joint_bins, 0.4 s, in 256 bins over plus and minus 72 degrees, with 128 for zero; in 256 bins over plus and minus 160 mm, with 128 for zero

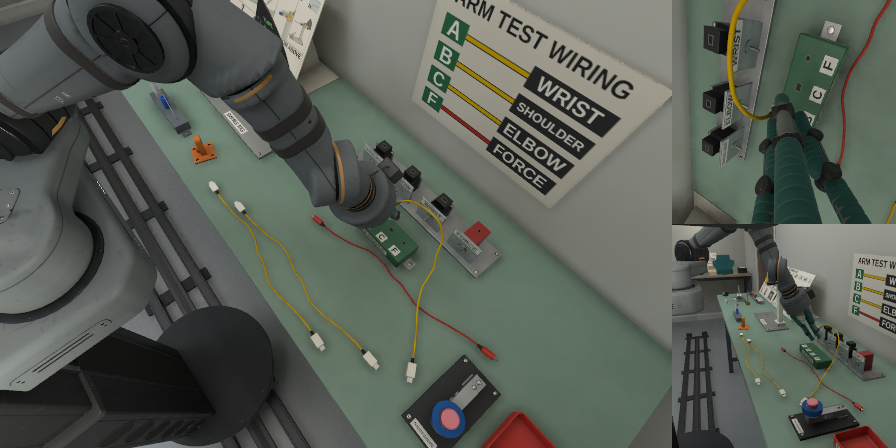R joints -57 107 53 97 64 27 -86, 548 -178 111, 51 -2 -86, -52 -81 -29, 19. Torso joints 810. Base. Camera 226 -370 706, 33 36 -87, 75 -66 1

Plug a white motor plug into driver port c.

119 137 137 120 137 128 116 0 128 128 128 128
